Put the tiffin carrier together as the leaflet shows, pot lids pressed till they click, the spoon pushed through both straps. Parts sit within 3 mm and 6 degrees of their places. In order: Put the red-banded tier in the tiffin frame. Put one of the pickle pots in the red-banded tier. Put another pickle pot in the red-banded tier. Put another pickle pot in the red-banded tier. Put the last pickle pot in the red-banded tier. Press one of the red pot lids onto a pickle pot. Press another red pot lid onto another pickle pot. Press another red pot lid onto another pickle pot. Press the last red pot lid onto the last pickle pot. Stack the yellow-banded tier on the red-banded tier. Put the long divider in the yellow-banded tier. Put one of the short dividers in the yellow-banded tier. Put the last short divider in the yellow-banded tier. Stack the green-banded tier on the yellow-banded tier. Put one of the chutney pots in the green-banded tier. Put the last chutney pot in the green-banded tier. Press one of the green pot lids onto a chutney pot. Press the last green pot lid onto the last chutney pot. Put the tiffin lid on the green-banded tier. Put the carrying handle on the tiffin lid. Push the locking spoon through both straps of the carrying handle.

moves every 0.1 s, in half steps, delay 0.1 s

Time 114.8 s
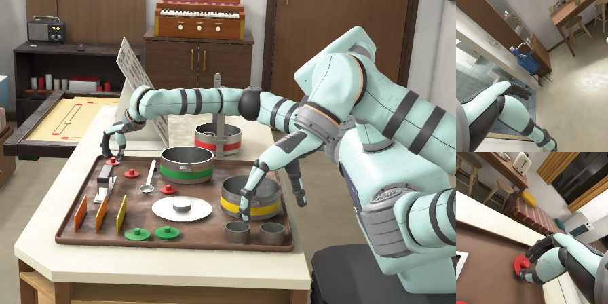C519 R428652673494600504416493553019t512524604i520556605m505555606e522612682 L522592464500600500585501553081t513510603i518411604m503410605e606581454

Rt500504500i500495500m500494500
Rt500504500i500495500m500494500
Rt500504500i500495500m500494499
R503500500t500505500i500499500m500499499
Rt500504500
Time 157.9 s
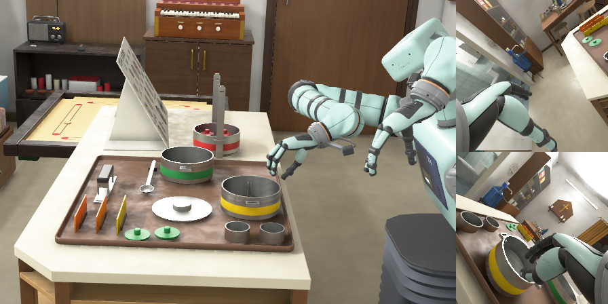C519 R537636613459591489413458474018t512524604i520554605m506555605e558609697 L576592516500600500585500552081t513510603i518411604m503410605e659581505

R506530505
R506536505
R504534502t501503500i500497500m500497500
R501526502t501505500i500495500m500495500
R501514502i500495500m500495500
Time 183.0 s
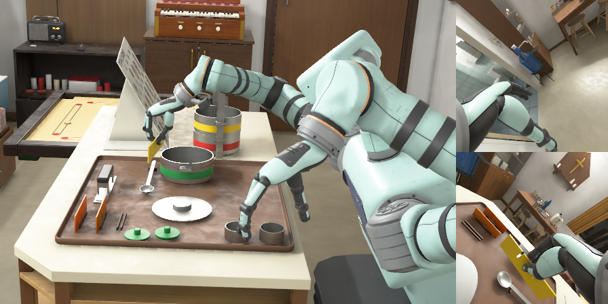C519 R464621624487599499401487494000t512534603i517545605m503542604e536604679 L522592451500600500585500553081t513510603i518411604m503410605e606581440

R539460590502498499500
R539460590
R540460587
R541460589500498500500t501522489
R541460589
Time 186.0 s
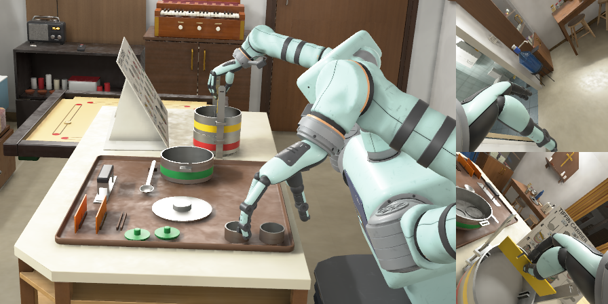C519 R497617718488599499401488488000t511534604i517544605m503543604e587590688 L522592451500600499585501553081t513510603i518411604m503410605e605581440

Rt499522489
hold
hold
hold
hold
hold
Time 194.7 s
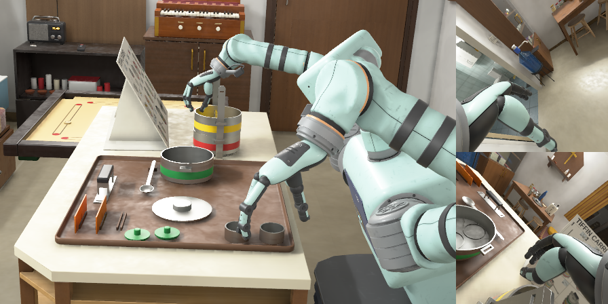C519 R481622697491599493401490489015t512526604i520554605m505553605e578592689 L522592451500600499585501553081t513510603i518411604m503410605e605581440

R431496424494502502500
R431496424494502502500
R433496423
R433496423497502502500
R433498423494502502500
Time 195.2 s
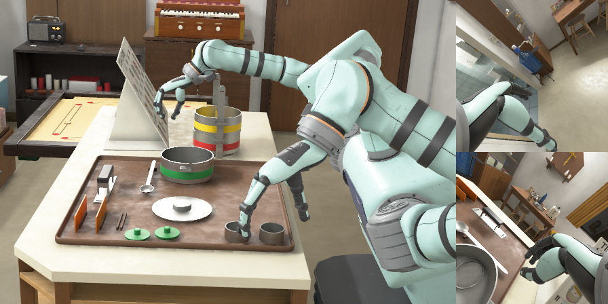C519 R463622674491599489401490491015t512526604i520554605m505553605e562596689 L522592451500600499585501553081t513510603i518411604m503410605e606581440

R434498422494502502500e423514481
R438500419496502501500e424510476
R443504416497502502500e429510472
R450512413495502503500
R457518408494502502500
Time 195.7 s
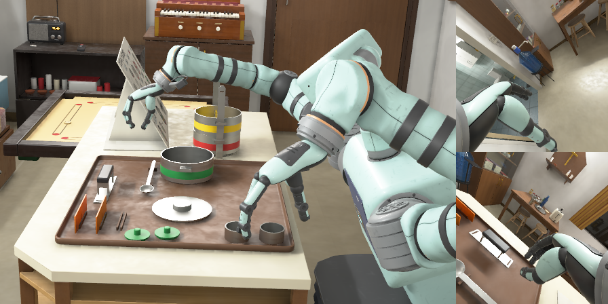C519 R446623651490598485401489494015t512526604i520554605m505553605e542600682 L522592451500600499585501553081t513510603i518411604m503410605e606581440

R463520406494504502500
R468522407
R470524406496502501500
R470524406494502502500
R470524406494502502500
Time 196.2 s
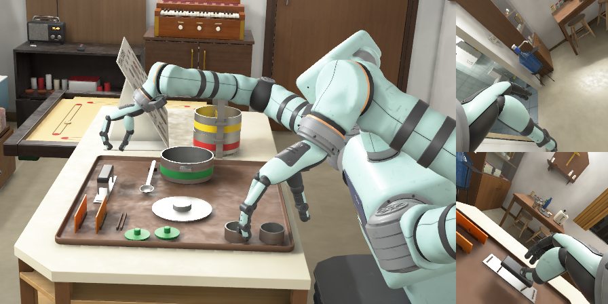C519 R437629624490598480401489497015t512526604i520554605m505553605e527604672 L522592451500600499585501553081t513510603i518411604m503410605e606581441

R470526406494502502500
R470524409494502502500
R471522410e454510442
R475520420497502502500
R479516436497502502500
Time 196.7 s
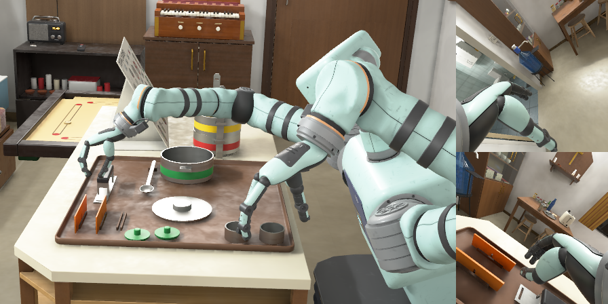C519 R430637598490597476401489499015t512526604i520554605m505553605e514607657 L522592451500600499585501553081t513510603i518411604m503410605e606581441

R486510456497502502500
R494504475
R498500487498500501500
R500500493
R500498497
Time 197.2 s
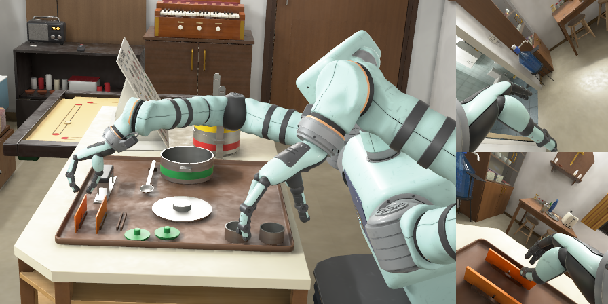C519 R427640586489596474401488501015t512526604i520554605m505553605e509609649 L522592451500600500585501553081t513510603i518411604m503410605e606581441

hold
hold
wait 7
R502498503
hold
hold
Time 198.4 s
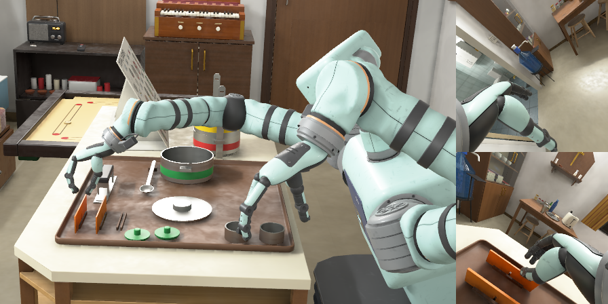C519 R426640586488596474401488500015t512526604i520554605m505553605e509609648 L522592451500600500585501553081t513510603i518411604m503410605e606581441

R504496502
hold
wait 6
R501512502
R500526500
R500532500
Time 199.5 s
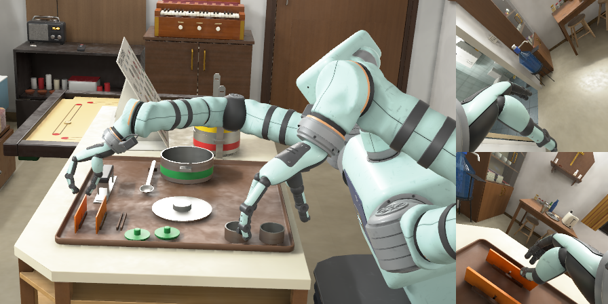C519 R426642586488596474401488500015t512526604i520554605m505553605e509610649 L522592451500600500585501553081t513510603i518411604m503410605e606581441

R501530502t500502500i500498500m500498500
R503520500t500504500i500496500m500495500
R504512502i500496500
R504506502t500503500i500496500m500495500
Rt500503500i500495500m500495500
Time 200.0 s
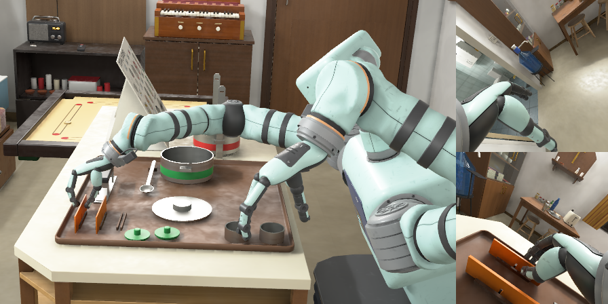C519 R426649586488596474401488500009t513528604i520551605m505550605e509613649 L522592451500600500585500553081t513510603i518411604m503410605e606581441

R503498500t500503500m500495500
Rt500503500i500495500m500495500
Rt500503500i500495500
Rt500503499i499498499m500498498
Rt501513495i498495497m500494496
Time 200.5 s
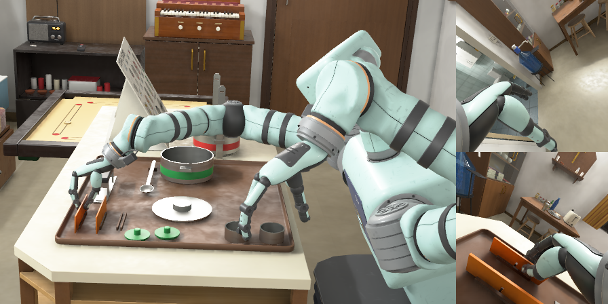C519 R426649586488596474401488500001t513531604i520545606m505544606e509614649 L522592451500600500585501553081t513510603i518411604m503410605e606581441

Rt503522489i497491495m499490493
Rt503524488i497490495m499488493
Ri498489495
R503492500i498489495
R503470500
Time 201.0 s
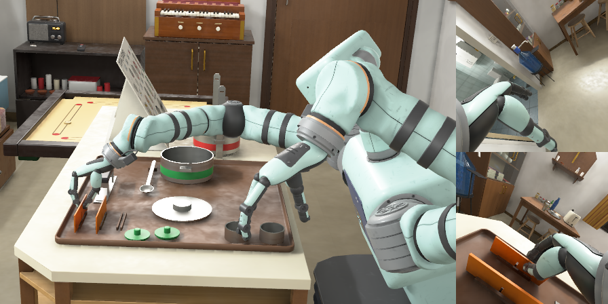C519 R426650586489596474401488500000t512534603i519544604m504544605e509614649 L522592451500600500585500553081t513510603i518411604m503410605e606581441

R503446508
R508436531500502500500
R510436559500504500500
R512450582500504500500
R515460597500504500500e531482544
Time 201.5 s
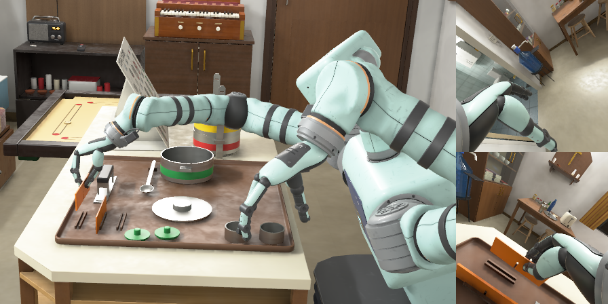C519 R426637592488596474401488502000t512534603i520544605m503544605e511608653 L522592451500600500585500553081t513510603i518411604m503410605e606581441

R514466603500504500500e537484545
R514466603500504500500
R516466602500506500500
R516466602500506500500
R516466602500506500500
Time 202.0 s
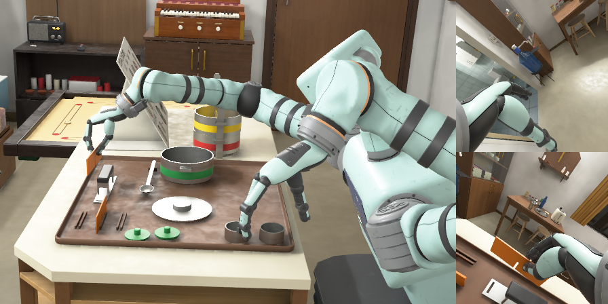C519 R428628620487596474401488506000t512534603i520544605m503543605e521604666 L522592451500600500585501553081t513510603i518411604m503410605e606581441

R519466599502506499500
R528468595502508499500
R539470590500512500500
R551474579500522500500
R559474566500532500500
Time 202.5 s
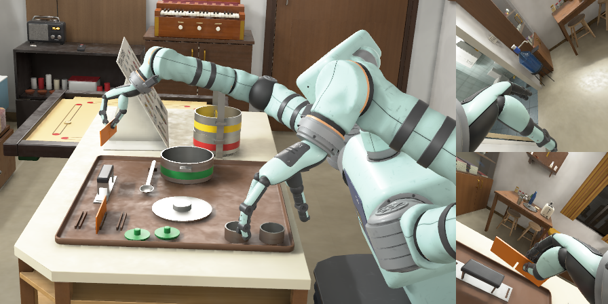C519 R432620647485596476402488514000t512534603i520544605m503543605e531602675 L522592451500600500585500553081t513510603i518411604m503410605e606581441

R566476559500536500500
R571478555499538498500
R575480554500538497500t502521490m501488493
R575480554502536499500
R575478554500536500500
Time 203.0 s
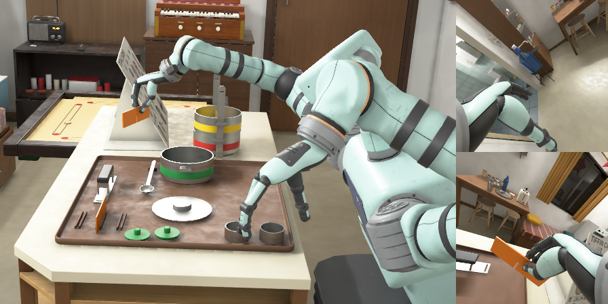C519 R449614666478596482412488545000t512534603i520544605m503543605e548597685 L522592451500600500585501553081t513510603i518411604m503410605e606581440

R575478554499538498500
R576478552500538497500
R574480553500536497500
R574480553499538498500
R575480554499538498500
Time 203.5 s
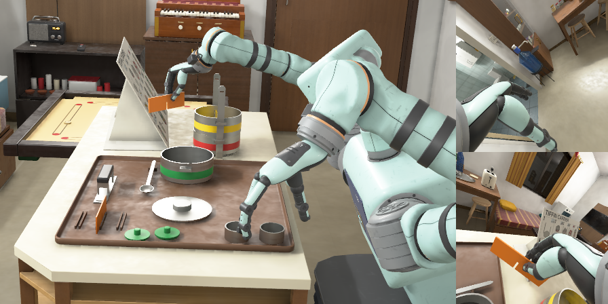C519 R468609682473596491433488573000t512534603i520544605m504543605e565594689 L522592451500600500585501553081t513510603i518411604m503410605e606581440

R575478554502538499500
R574478553502538499500
R574480553499536498500e533502498
R574480553499536498500e529504499
R571482552502538499500
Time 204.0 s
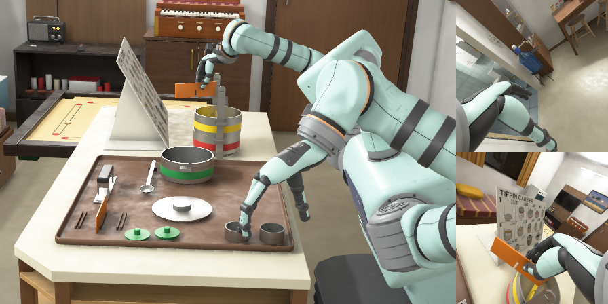C519 R488604699471596500462489592000t512534603i520544605m504543605e578593690 L522592451500600500585501553081t513510603i518411604m503410605e606581440

R568490550502538499500
R555518539502528499500
R539548527502518499500
R519558513
R507556503e512506499
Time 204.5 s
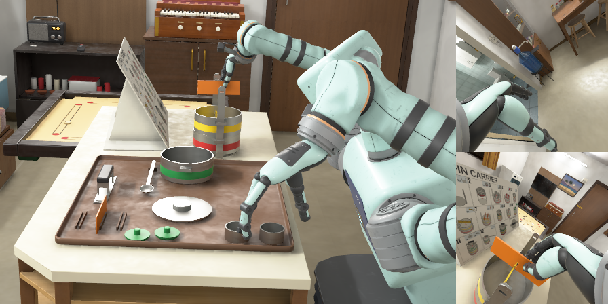C519 R502608712472596509489488599000t512534603i520544605m504543605e589592689 L522592451500600499585501553081t513510603i518411604m503410605e605581440

R502540499
R502522499
hold
hold
R502498499
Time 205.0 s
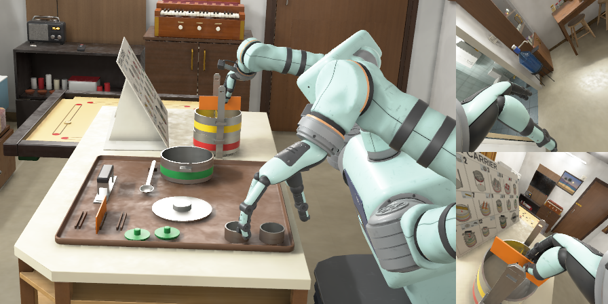C519 R503618713473596509490488599000t512534603i520544605m504543605e592593688 L522592451500600499585501553081t513510603i518411604m503410605e605581440

R502498499
hold
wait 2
Rt501522490
hold
hold
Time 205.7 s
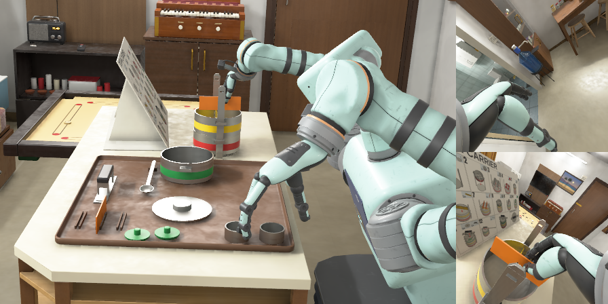C519 R503618713473596509490488599000t512534603i520544605m504543605e592593688 L522592451500600499585501553081t513510603i518411604m503410605e605581440

R500496497
hold
hold
hold
R503500500
R502502503501498502500
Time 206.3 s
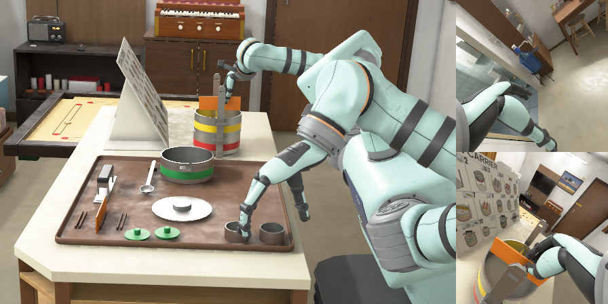C519 R503618713473596509490488599000t512534604i520544605m504543605e591593688 L522592451500600499585501553081t513510603i518411604m503410605e605581440

R502504506502496503500
R502502506502496503500
R501502504500496503500
R501504502
R502506499
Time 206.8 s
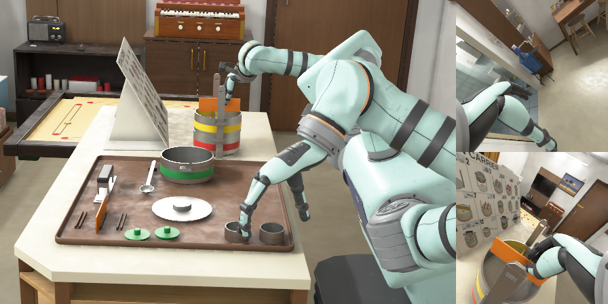C519 R502619714471595509487487598000t512534604i520544605m504543605e593593688 L522592451500600499585501553081t513510603i518411604m503410605e605581440

R503508498
R504508499
R506508501
R506506501
R504506499
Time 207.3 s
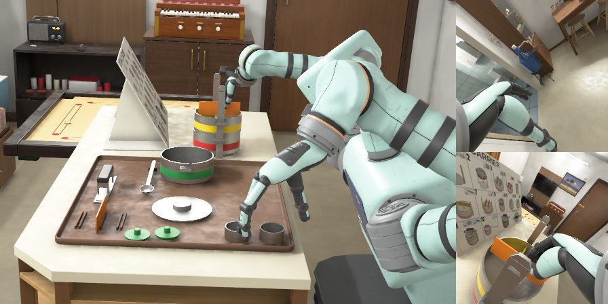C519 R503622714471595509487487598000t512534604i520544605m504543605e594593688 L522592451500600499585501553081t513510603i518411604m503410605e605581440

R502506499
hold
R499500498
R498498497
R497498500
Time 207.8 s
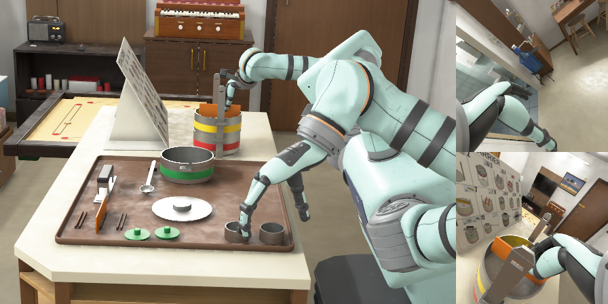C519 R503624714470595509487487598000t512534604i520544605m504544605e594593688 L522592451500600499585501553081t513510603i518411604m503410605e605581440

R497498500
R499500498
R502500499
R504502499
R505506497
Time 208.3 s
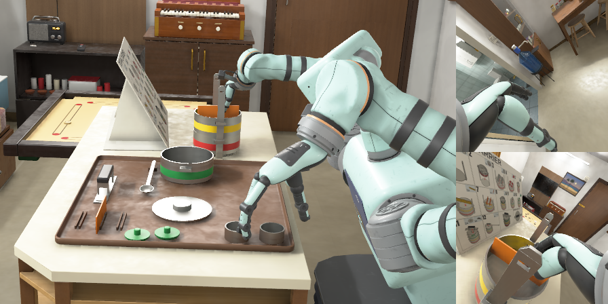C519 R502625714471595509487487598000t512534604i520544605m504544605e593593688 L522592451500600499585501553081t513510603i518411604m503410605e605581440

R505508497
R505506497
R502506496
R500506497
R502506499
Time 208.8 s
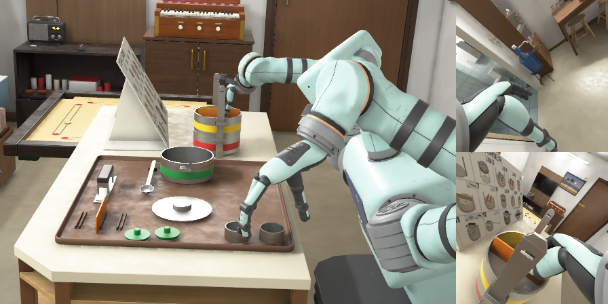C519 R503627713470595509487487598000t512534604i520544605m504544605e594593688 L522592451500600499585501553081t513510603i518411604m503410605e605581440

R503504498
R502502496
R502500496
R502498496
R504496495
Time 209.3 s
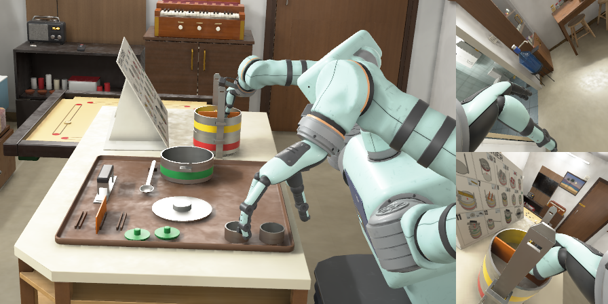C519 R503629713471595509487487598000t512534604i520544605m504544605e594593688 L522592451500600499585501553081t513510603i518411604m503410605e605581440

R503498493
hold
hold
R502498496
R502500499
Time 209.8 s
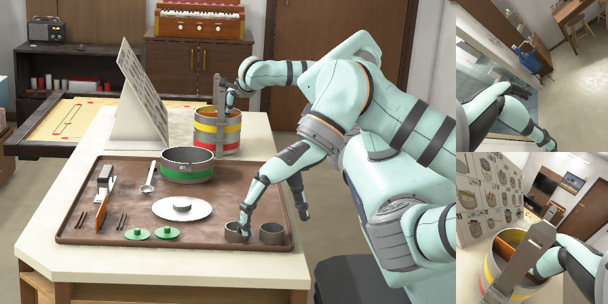C519 R503630712470595509487487598000t512534604i520544605m504544605e594593688 L522592451500600499585501553081t513510603i518411604m503410605e605581440

R501504502
R501506502e496508505
R501506502
R503508500
R503508500
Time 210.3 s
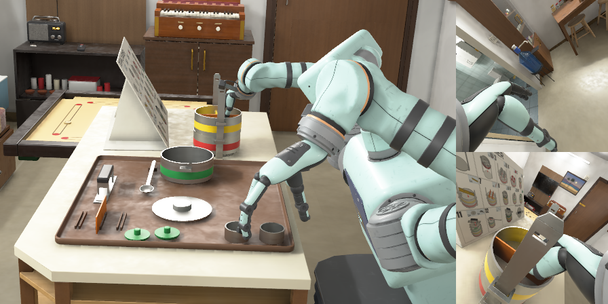C519 R503631713470595509487487598000t512534604i520544605m504544605e594594688 L522592451500600499585501553081t513510603i518411604m503410605e606581440

R503506500
R503504500
hold
hold
Rt501521489
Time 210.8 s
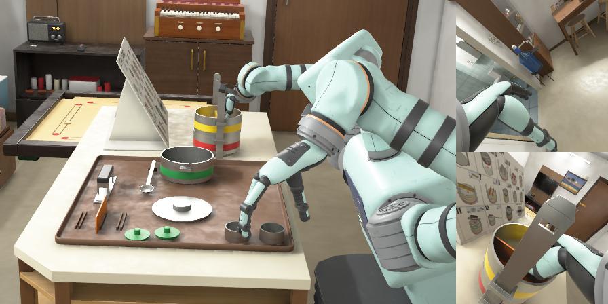C519 R503634713471595509487487598000t512534604i520544605m504544605e594594688 L522592451500600499585501553081t513510603i518411604m503410605e606581440

Rt500511496i499494498m500494497
Rt500499500i500501500m500500501
R502496499m500501500
Rt500499500i500502500m500502500
Rt500499500i500502500m500502499
Rt500497500i500503500m500503500
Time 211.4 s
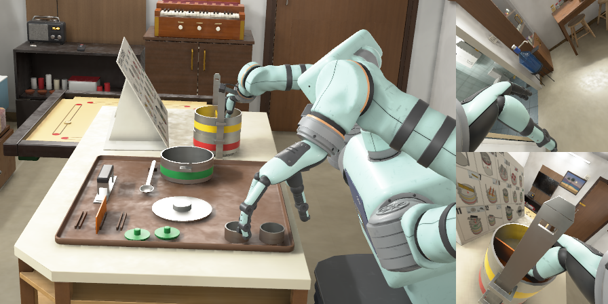C519 R503634713471595509487487598001t512532604i520546605m504545605e594594688 L522592451500600499585501553081t513510603i518411604m503410605e606581440

Rt501495500i500505500m500505500
Rm501505500
hold
hold
R502496499i500501500m501501500
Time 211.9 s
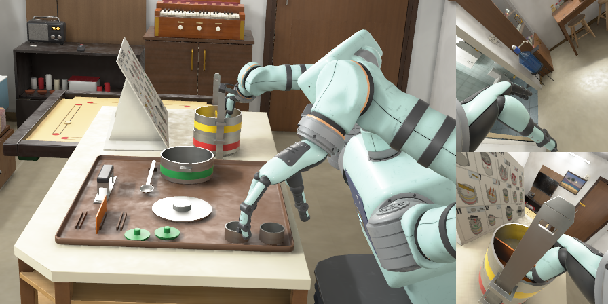C519 R503634713471595509487487598012t513527604i520551605m504551605e594594688 L522592451500600499585501553081t513510603i518411604m503410605e606581440

hold
R502494499
hold
R502478499
R502454499t500498500i500502500m500502500
R513446484503496498500
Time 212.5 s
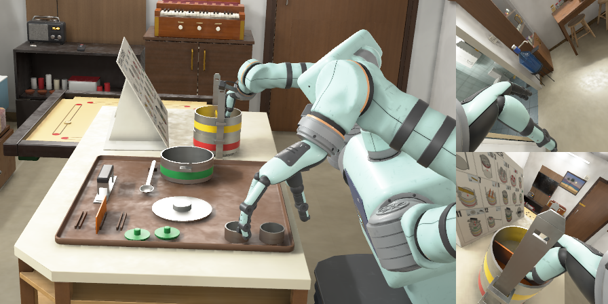C519 R503630713471595509487487598013t513527604i520552605m505552605e594594688 L522592451500600499585501553081t513510603i518411604m503410605e605581440

R531450458507488495500
R545464432507480493500e543504484
R550484415509476491500e549508482
R533498408509474489500e531502488
R504504402511472487500e496492498
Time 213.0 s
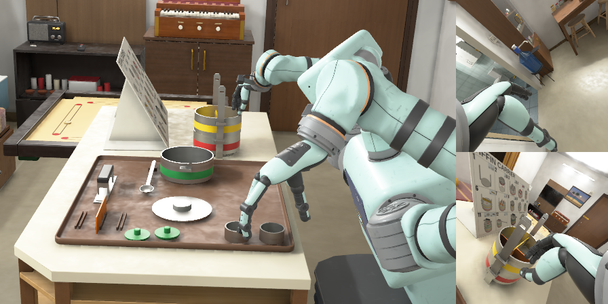C519 R513622698474596512471480594016t513525604i520554605m505554605e604594685 L522592451500600499585501553081t513510603i518411604m503410605e605581440

R473510404511472487500e458488513
R448512409508472487500e423488526
R437514415506474488500e399492530
R435514416507474490500e386500527
R435512416510474490500
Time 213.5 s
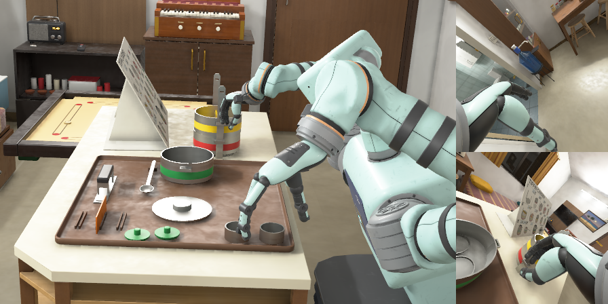C519 R504625672481597516447476581016t513525604i520554605m505554605e590591688 L522592451500600499585501553081t513510603i518411604m503410605e605581440

R435510416509476491500
R436510418509476491500
R436512418509474491500
R435512416509474491500
R436510418510476490500
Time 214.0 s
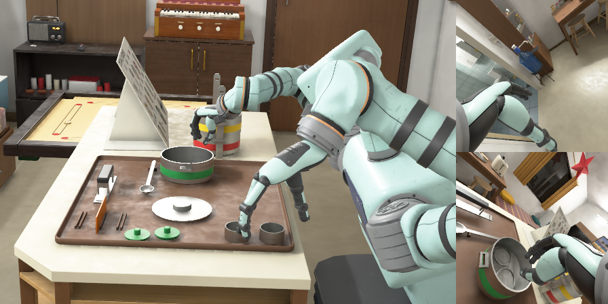C519 R487629648485596522427474563016t513525604i520554605m505554605e556597687 L522592451500600499585501553081t513510603i518411604m503410605e606581440

R436510418511476492500e394520455
R436510418510474493500
R436510418509474491500
R436512418509474491500
R435512419509474491500
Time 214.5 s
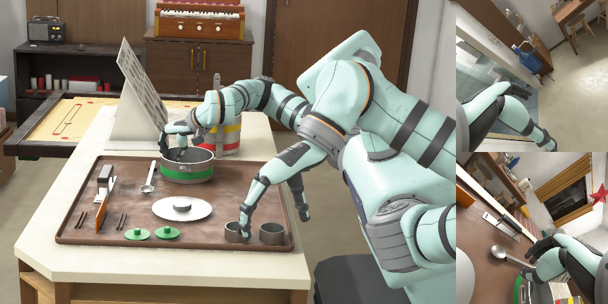C519 R470632624488595529412476542016t513525604i520554605m505554605e528602673 L522592451500600499585501553081t513510603i518411604m503410605e606581441

R436512420509474491500
R438512419510474493500
R438510419510476493500
R436510420509476491500e450546420
R437512422507474493500
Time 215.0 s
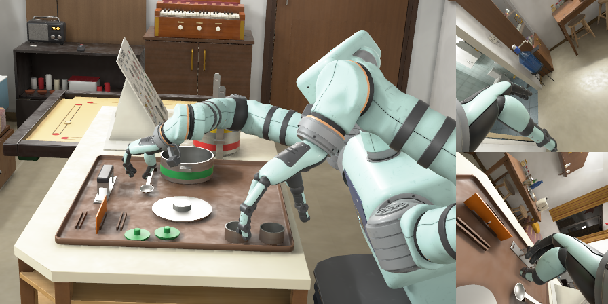C519 R454636600489593536403482518016t513525604i520554605m505554605e510610651 L522592451500600499585501553081t513510603i518411604m503410605e606581441

R441512427508474494500
R444510432508476494500
R455506446507482495500
R469504463503486498500
R482500481
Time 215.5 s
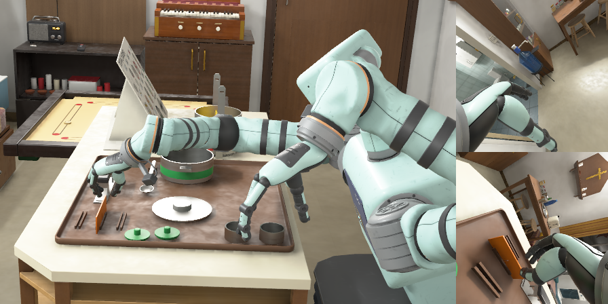C519 R440640580489590541401489497016t513525604i520554605m505554605e503617629 L522592451500600500585501553081t513510603i518411604m503410605e606581441

R491496494500496503500
R496498498501496502500
R497498500
R498498497
R499496496500498500500
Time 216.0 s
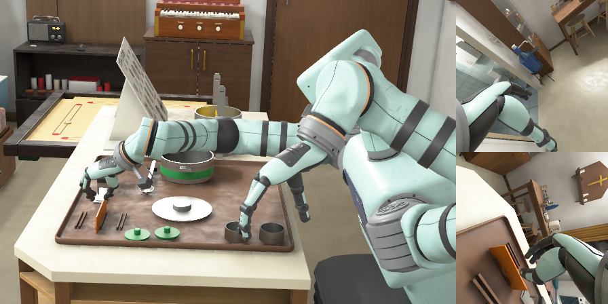C519 R437640578487590542401489494016t513525604i520554605m505554605e503617625 L522592451500600500585501553081t513510603i518411604m503410605e606581441

hold
R501498502
hold
hold
hold
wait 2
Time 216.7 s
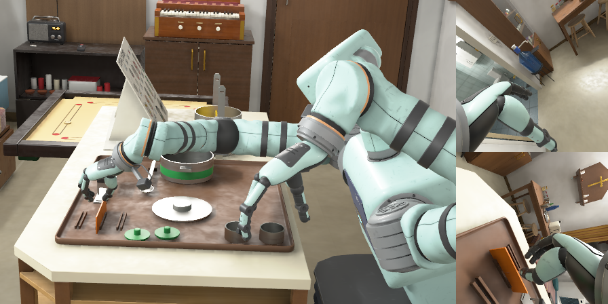C519 R437640577487590542401489493016t513525604i520554605m505554605e503617624 L522592451500600500585500553081t513510603i518411604m503410605e606581440

R505496504
hold
R502496503
R502496503
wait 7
R504512499
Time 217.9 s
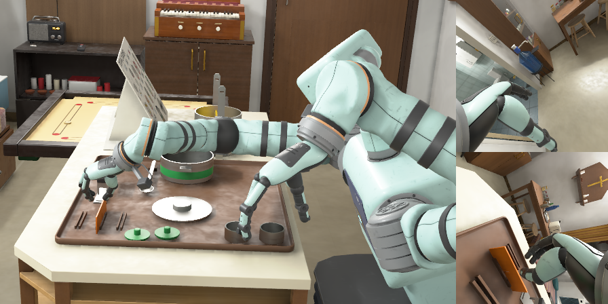C519 R437640577487590542401489493016t513525604i520554605m505554605e503617625 L522592451500600500585500553081t513510603i518411604m503410605e606581440

R506528498
R504532499
R504530502t500501500i500498500m500498500
R504522502t500503500i500496500m500496500
R504512502m500496500
